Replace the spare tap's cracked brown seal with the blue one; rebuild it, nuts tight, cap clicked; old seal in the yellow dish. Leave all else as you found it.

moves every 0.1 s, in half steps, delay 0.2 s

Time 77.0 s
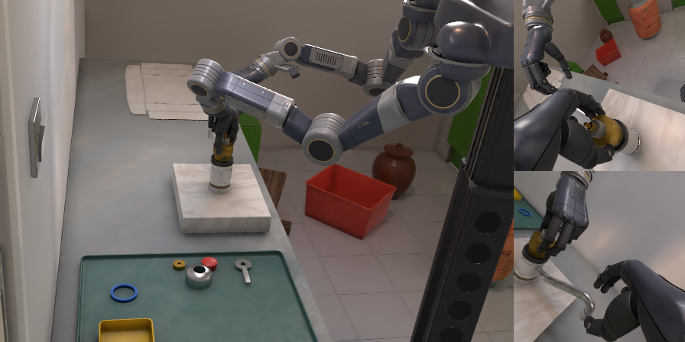C528 R500676661471594482420466450046t515517624i524577625m507577625r490540566l479539560e608655702 L499682618500600500466500406042t515481624i524424625m506424625r490460565l479461558e556651574

L504498498500476500500t502471491i498517496m500517495r500500497l501499497
L504498498500450500500t502476494i498514497m500514496
L504498498500420500500t502484496i498509498m500510497r500500497l500500498
L504498498500396500500t502485497i498508499m500509498l500500498e578554507
L503498497500384500500r499500497l500500498
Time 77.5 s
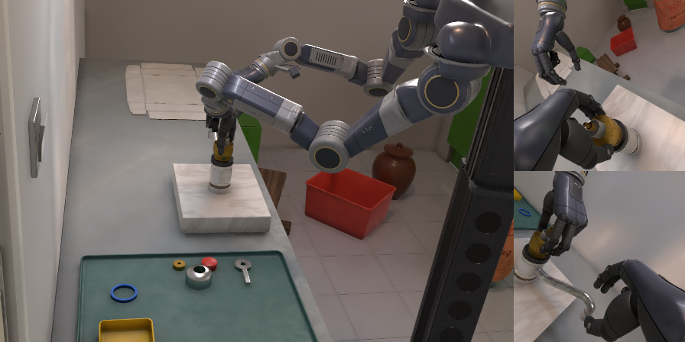C528 R500676660471594482420466450046t515517624i524577625m507577625r490540566l479539560e608655702 L499682618500600500492500400041t514481624i524425625m506424625r491460561l480460555e560655574

L503498497500382500500t503482496i499509498m500510497r499499498l500499498
L503500497498382501500t503481496i499510498m500511497
L503498497498384501500t503480496i499511498r500499499l500499499
L502498499500384500500t502481496r500499499
L502498499500382500500r500499499l500499499e518480549
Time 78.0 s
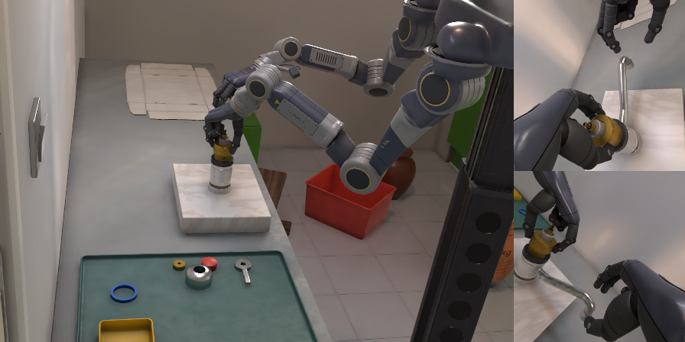C528 R500676661471594482420466450046t515517624i524577625m507577625r490540566l479539560e607655702 L499681618500600500584500445041t515481624i524424625m506424625r490459558l479460552e581666575

L502498499498382501500i498510498r500499499
L502498499498382501500
L501498497497382499500
L501498497500386500500m500510497r499498499
L501498497498408501500
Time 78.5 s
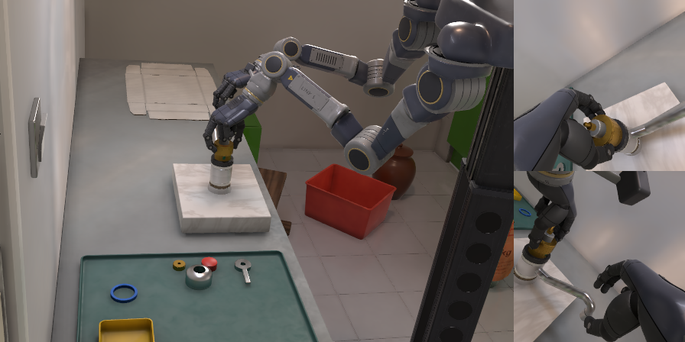C528 R500676660471594482420466450046t515517624i524577625m507577625r490540566l479539560e607655702 L499681618500600500587500549041t516481624i524424625m506424625r490458556l478458551e584660587

L503496497498434501500t501486497i499507499m500508498r500499500
L502496495500464500500t500495500i500502500m500503500r500501500
L502498495502490499500t500501500i500499500m500499500
L503498497501522502500t500501500i500498500m500498500r500501500
L503498497501550502500t500502500i500496500m500496500
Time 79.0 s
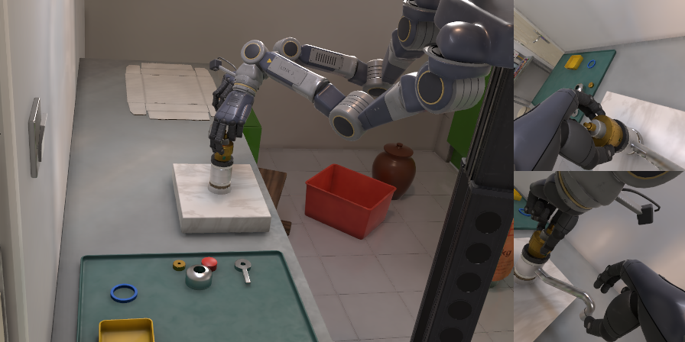C528 R500676660471594482420466450046t515517624i524577625m507577625r490540566l479539560e607655702 L499681618500600500541500591043t515483624i524424625m506424626r490458556l478458551e574645598

L503500497502582499500t500502500i500496500m500496500
L501500497502606499500t500502500i500498500
L504500498500616500500t500502500r500501502l500501502
L503498497500616500500r500501503l500501503
L501498497500616500500r500501507l501503504
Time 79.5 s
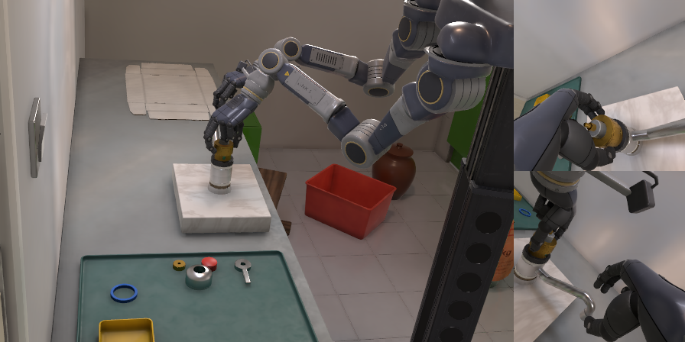C528 R500676660471594482420466450046t515517624i524577625m507577625r490540566l479539560e607655702 L499681618501600500594499535051t516486624i524420625m506419626r490459557l478459551e584661586

L501498497501618502500r500501506l501501505e494522459
L501500497503618501500
L500500496502616499500r500500502l500500503
L500498496502616499500r500500502
L499498498502618499500r500500502l500500502
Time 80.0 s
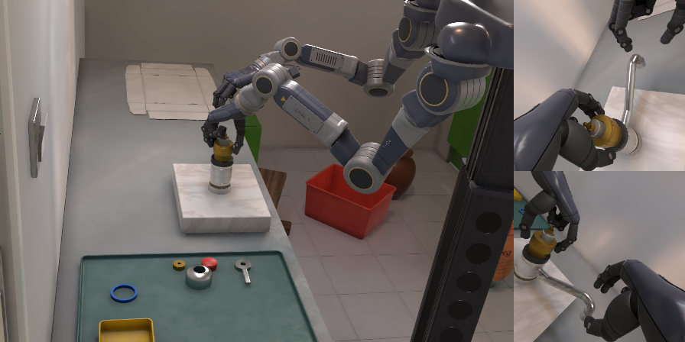C528 R500676660471594482420466450046t515517624i524577625m507577625r490540566l479539560e607655702 L499681617500600499581500441052t515487624i524420625m506419626r490460564l479461557e583667576

L501498497502618499500e415448503
L501496497502614499500t500496500i500504500m500505500
L501496497502594499500t500495500i500505500
L502498495502566499500i500505500m500505500
L502498495500536500500t499500500i499500500m500505500
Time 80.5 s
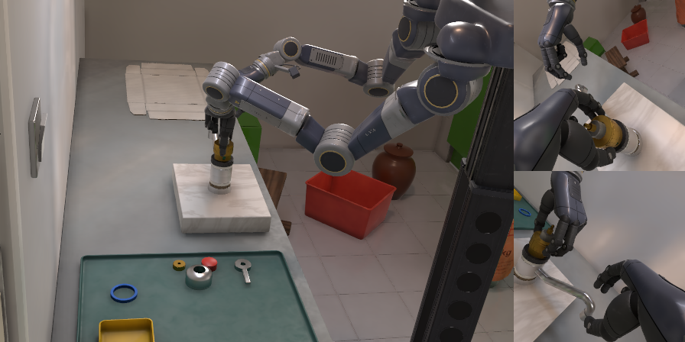C528 R500676660471594482420466450046t515517624i524577625m507577625r490540566l479539560e607655702 L499681618500600500488500401048t516485624i524422625m506422626r490460566l478461560e563657575

L502498495500508500500t500494499i499504500m500503499r500500499l501500499
L503498497500476500500t500486498i499507499m500507498r500500497l501500497
L503498497500448500500t501480496i499511498m500510497
L503498497500418500500t502481496m500510497r500500497l501500497
L503500497500396500500t503480496i499512498m500512497r500500497
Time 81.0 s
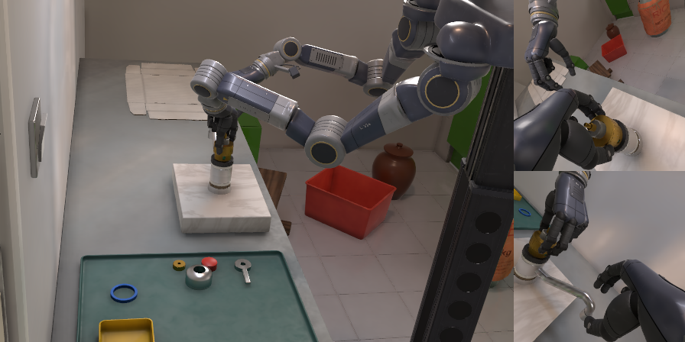C528 R500676661471594482420466450046t515517624i524577625m507577625r490540566l479539560e608655702 L499681618500600500478500402043t514482624i524424625m506424626r490460564l479461558e558652574

L504498498500386500500r500500497l500500498e583550507
L504498498500382500500r500500497l500500498
L503500497498382501500
L503500497498382501500i498511498r500499497l500499498
L504500498500382500500
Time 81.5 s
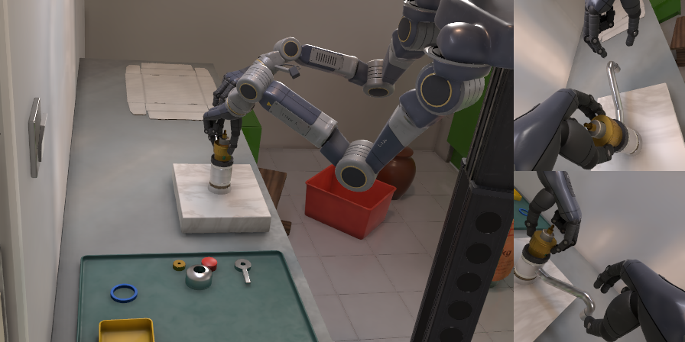C528 R500676661471594482420466450046t515517624i524577625m507577625r490540566l479539560e607655702 L499681618500600500570500428041t515481624i525425625m506425626r490460560l479461554e578665575

L504500498500382500500
L502500499497384499500r499499499l500499499
L502500499497382499500
L502498499498382501500
L501498497498386501500r500498499l500499499
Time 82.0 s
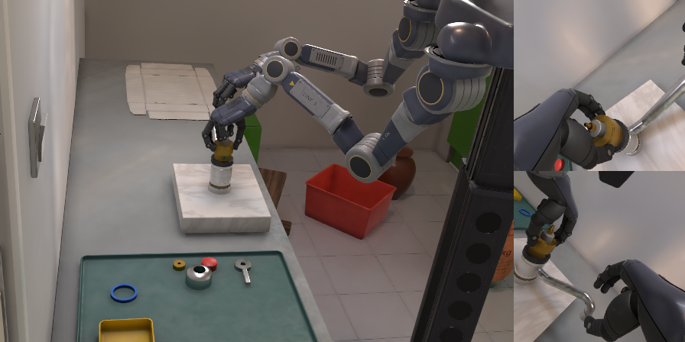C528 R500676660471594482420466450046t515517624i524577625m507577625r490540566l479539560e607655702 L499681618500600500596499529041t515481624i524425625m506425625r490459557l478459552e585663583

L501498497500408500500
L501498497500436500500t502485497i499508499m500508498r500499499
L503498497500464500500t501495499i500503499m500503499r500501500l500501500e478460520
L503498497500490500500t500501500i500499500m500499500l500501501
L503498497500522500500t500501500i500497500m500498500r500501501
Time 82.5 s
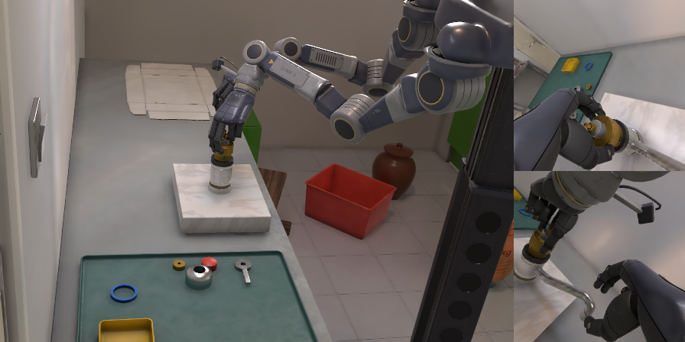C528 R500676660471594482420466450046t515517624i524577625m507577625r490540566l479539560e607655702 L499681618500600500542500591042t515482624i524425625m506425626r490458556l478458551e574645598

L503498497500550500500t500502500i500496500m500497500
L503500497502582499500t500503500i500496500m500496500
L501500497502604499500t500503500i500498500
L503498497501614502500m500498500r500500502l501500501
L503498497501618502500r500502503
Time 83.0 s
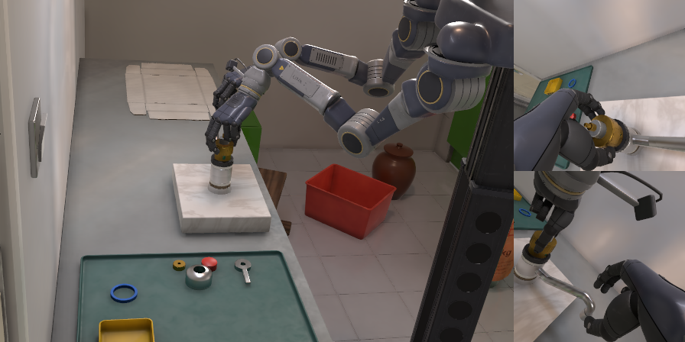C528 R500676661471594482420466450046t515517624i524577625m507577625r490540566l479539560e607655702 L499681618501600500577499563050t515486624i524420625m506421626r490459557l478459552e580653594

L501498497500618500500i499500500r500501505l501502503
L501498497500618500500l500501503
L501500497502616499500r500501503
L501500497502616499500r500500502l500500502e459492484
L501498497502618499500r500500502
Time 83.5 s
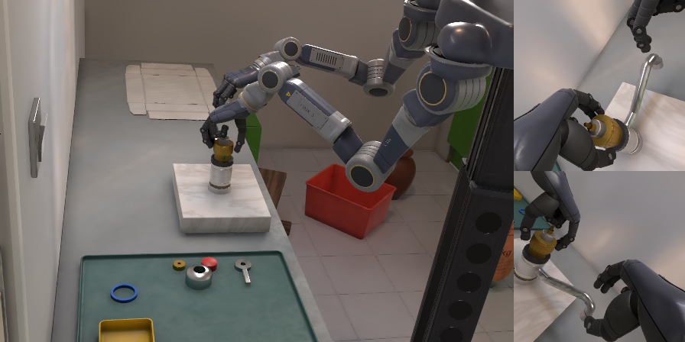C528 R500676660471594482420466450046t515517624i524577625m507577625r490540566l479539560e607655702 L499681617500600499592499460052t515487624i524420625m506420626r490460562l478460555e584666578

L501498497502618499500r500500502l500500502
L500498496502618499500r500500502
L500498496502614499500t500496500i500504500m500505500l501501503
L500496496502594499500t500490500i500505500r500499501l501501502
L501496497501566497500t500495500i500505500m500506500
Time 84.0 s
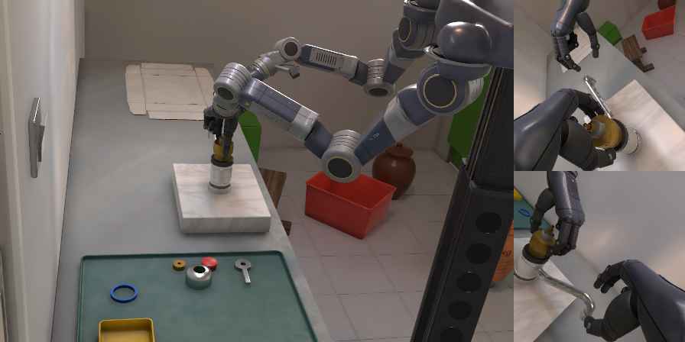C528 R500676660471594482420466450046t515517624i524577625m507577625r490540566l479539560e607655702 L499681618499600499497499400051t515486624i523421625m506421626r490460565l478461558e563657574

L503498497499536498500t499500500i500499500m500500499
L505498496500512500500t499494499i500503500m500504499r500500499l500500499
Lt500485497i500507499m500508498r500500497l500500497
L503498497t501480496i499510498m500511497l501500497
L501498497500496500500m500511497r500500497l501499497
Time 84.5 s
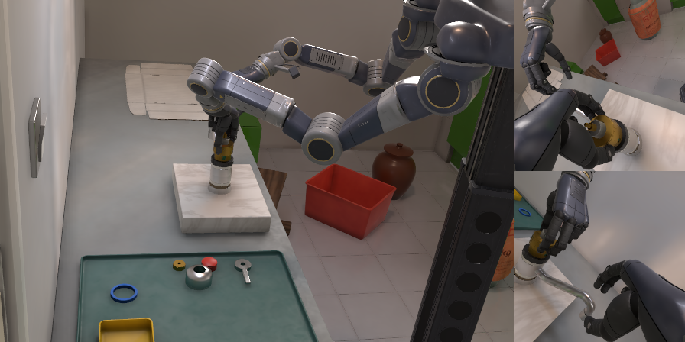C528 R500676661471594482420466450046t515517624i524577625m507577625r490540566l479539560e608655702 L499681617500600500466500406044t515482624i524423625m506423625r490460565l479461559e556650574

L501498497500476500500t501480496i499510499m500512497r500500497l501499497e518514508
L503498497500450500500r500500497
L503498497500418500500r500500497l500500498
L501498497500394500500
L503498497498386501500t502480496r500499497l500500498
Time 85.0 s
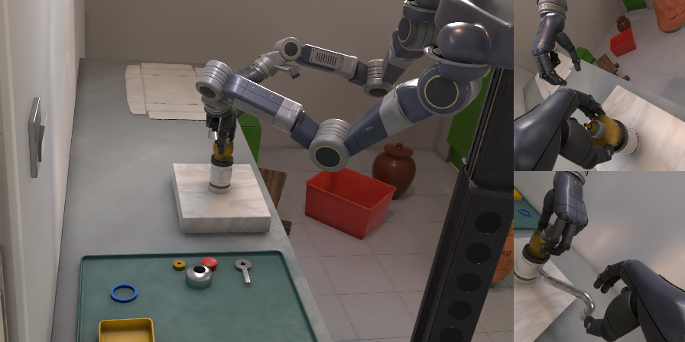C528 R500676660471594482420466450046t515517624i524577625m507577625r490540566l479539560e607655702 L499681617501600500491500400042t515481624i524425626m506424625r490460560l479460554e560654575

L504500498498384501500e578538507
L501500497500382500500
L501500497500382500500t503481496r499499499l500499499
L501500497498382501500
L501500497498382501500
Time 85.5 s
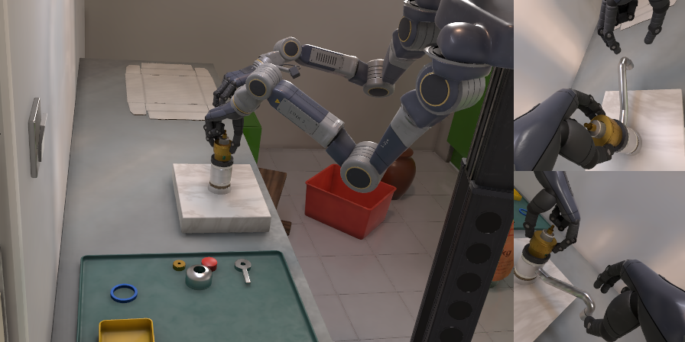C528 R500676661471594482420466450046t515517624i524577625m507577625r490540566l479539560e607655702 L499681618501600500584500445042t515481624i524424626m506424625r490459557l479460552e581666576

L501500497498382501500i498510498r500499499l500499499
L501500497500382500500
L501498497500382500500
L501498497498386501500
L500498496498408501500
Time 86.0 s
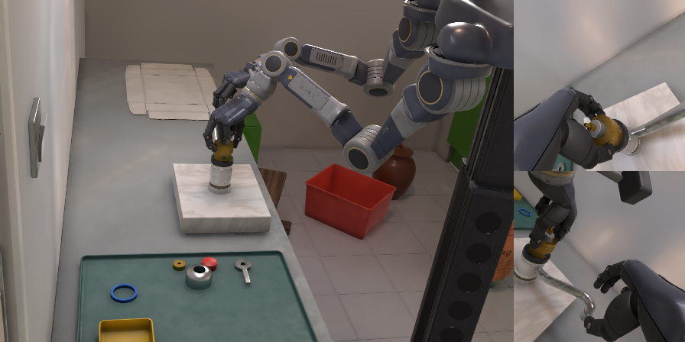C528 R500676660471594482420466450046t515517624i524577625m507577625r490540566l479539560e607655702 L499681618500600501587499549042t516481624i524424625m506424625r490458556l478458551e584660587

L502498495500436500500t500485497i499507499m500509498r500499500
L502498495500464500500t500495500i500502500m500503500r500499500
L503498497500490500500t500501500i500499500m500499500r500501500
L503498497500522500500t500501500i500498500m500498500r500501500e516514498
L503500497500550500500t500502500i500496500m500496500
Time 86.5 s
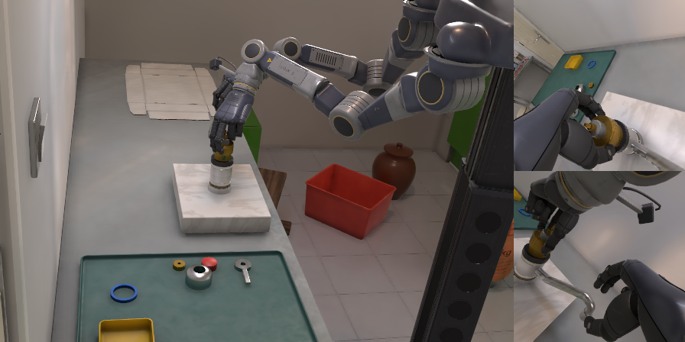C528 R500676661471594482420466450046t515517624i524577625m507577625r490540566l479539560e607655702 L499681618500600500541500591044t516483625i524424625m506424626r490457556l478458551e574645598

L503500497502580499500t500503500i500496500m500496500
L503500497502606499500
L503498497501616502500t500502500i500499500r500501502l500501502
L501498497501618502500t499501500r500501503l501502505
L501498497500616500500r500501507l500501504
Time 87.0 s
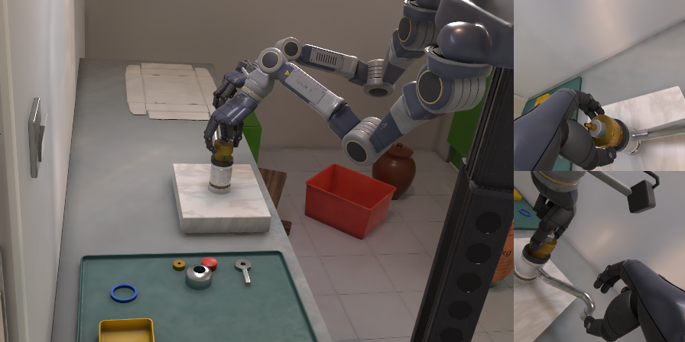C528 R500676660471594482420466450046t515517624i524577625m507577625r490540566l479539560e607655702 L499681618501600500589499545052t516486625i524420625m506419626r490458556l478458551e583657591

L501498497500616500500r500501506l501502503
L501498497502618499500l501502503
L501500497502618499500r500500502l501501503
L501498497502616499500r500500502
L501498497502618499500e426464500
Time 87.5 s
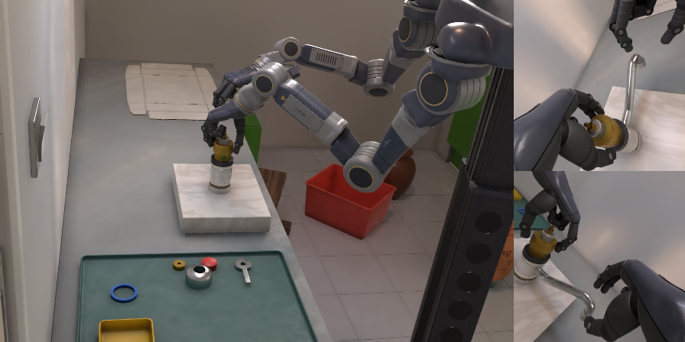C528 R500676660471594482420466450046t515517624i524577625m507577625r490540566l479539560e607655702 L499681617500600499581499441053t516487625i524420625m506419626r490460564l479462557e583666577

L501498497502618499500r500500501l500500501
L501496497502614499500t499496500i500504500m500505500l500500502
L500496496502592499500t499490500i500510500m500506500
L500498496502566499500t500495500i500505500m500506500
L502498495502536499500t500501500i500500499m500506500
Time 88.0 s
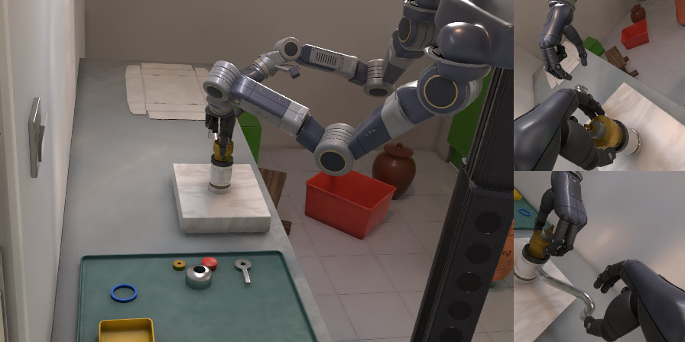C528 R500676660471594482420466450046t515517624i524577625m507577625r490540566l479539560e607655702 L499681618499600500488499401048t515485625i524422626m506422626r490460566l479462559e564657575

L502498495500508500500t500493499i499504499m500504499l500499499
L503498497500478500500t500485497i499509499m500507498r500500497l500500498
L503500497500450500500t501479495i499512498m500510496l501500497
L503500497500418500500r500500497l501500497e564548508
L503498497498394501500t503480495i499512498m500512496r500500497
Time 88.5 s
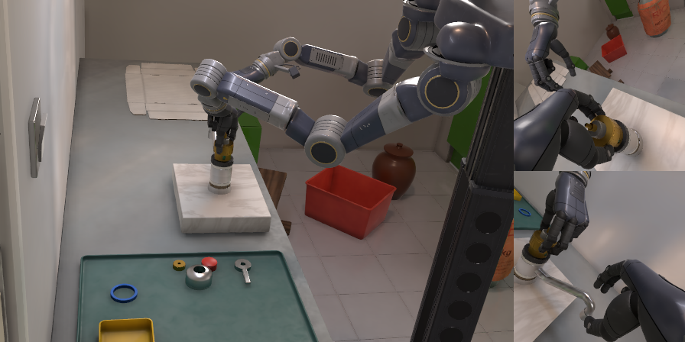C528 R500676660471594482420466450046t515517624i524577625m507577625r490540566l479539560e607655702 L499681618500600500483500401042t514481624i524425625m506425626r490460563l479461558e560654574

L503498497498384501500t503480496r500500497l501500497
L503500497500382500500m500512497r500500497
L504500498500384500500
L504500498500384500500t503480496i498512498r500499497l500499498
L504500498498382501500e536494535
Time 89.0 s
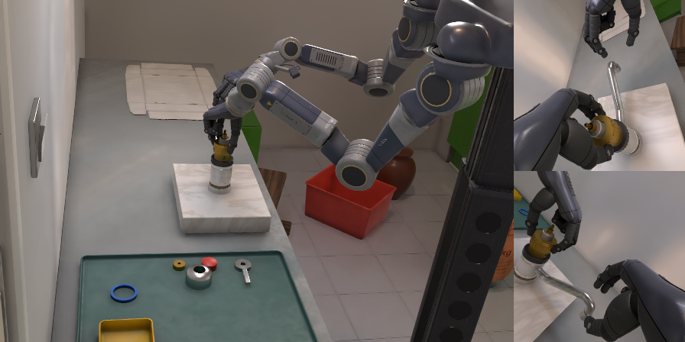C528 R500676661471594482420466450046t515517624i524577625m507577625r490540566l479539560e607655702 L499681618500600500570500428041t514481624i525425625m506425625r491460560l480461554e578665575

L504500498497382499500
L502500499497382499500m500511497r499499499l500499499
L502500499497382499500
L502498499498382501500
L502498499498388501500r500499499l500499499
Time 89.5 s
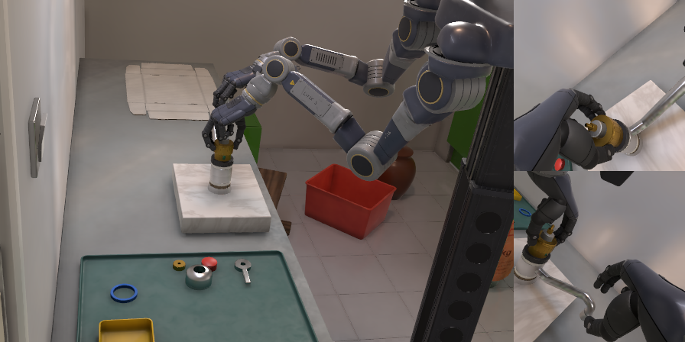C528 R500676660471594482420466450046t515517624i524577625m507577625r490540566l479539560e607655702 L499681618500600501592499540041t515482624i524425625m506426625r490459557l479459552e584660588

L501498497498408501500
L501498497500434500500t502484497i499509499m500508498
L503498497500464500500t501494499i500503499m500503499
L503498497500492500500t500501500i500499500m500499500r500501501l500501501
L501498497502522499500t500502500i500497500m500498500
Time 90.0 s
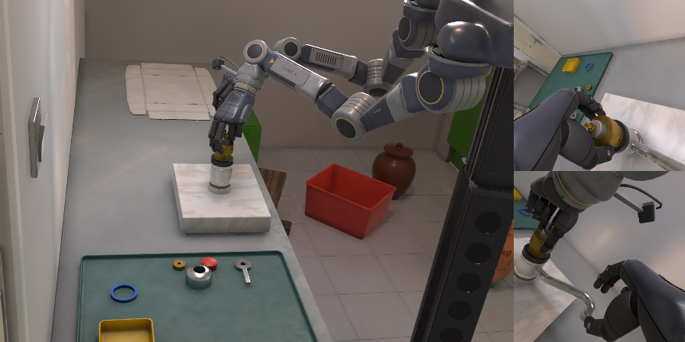C528 R500676660471594482420466450046t515517624i524577625m507577625r490540566l479539560e607655702 L499681618500600500543500590042t515482624i525425625m506425626r490458556l478458551e575646598

L502498499502550499500t500502500i500496500m500497500
L504500498500580500500t500503500i500496500m500496500
L503500497500604500500m500496500r500500503l501501503
L503498497500616500500i499499500m500498500r500501503l500501503e541566442
L503498497500618500500r499499505
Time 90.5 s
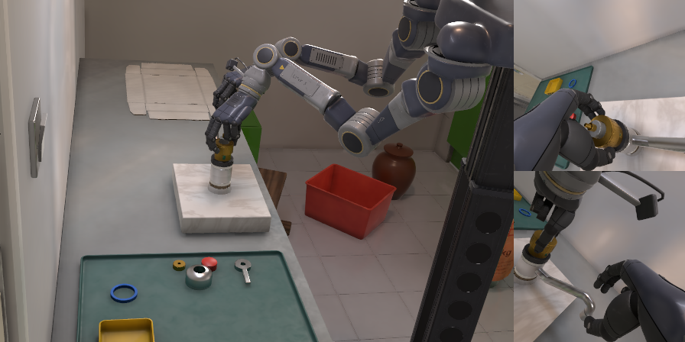C528 R500676660471594482420466450046t515517624i524577625m507577625r490540566l479539560e607655702 L499681618500600500577500564050t515486624i525421625m506421626r490459557l478459552e580653594

L503498497500618500500r500500505l500500502
L500500496502616499500
L500500496502616499500r500501503l501500502
L501498497502618499500
L501498497502618499500l500500502
